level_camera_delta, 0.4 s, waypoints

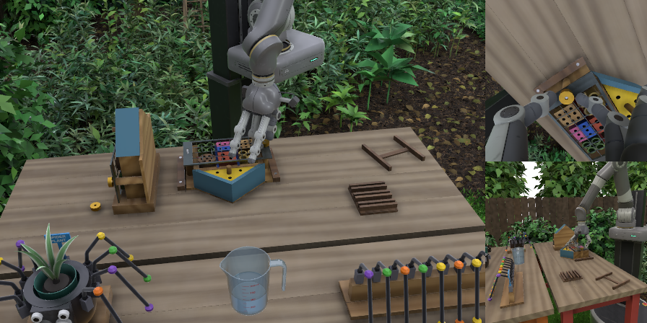R 35 756 1241, 1 100 0, -52 0 -86, 33, tips 0 -29 176, 30 124 158, 0 28 178, -30 124 157. Base. Camera 863, -2 56 83, 100 4 0

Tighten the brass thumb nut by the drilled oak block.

R500502498496501504491t500504500i500501499m500496500r500499501 B500500500
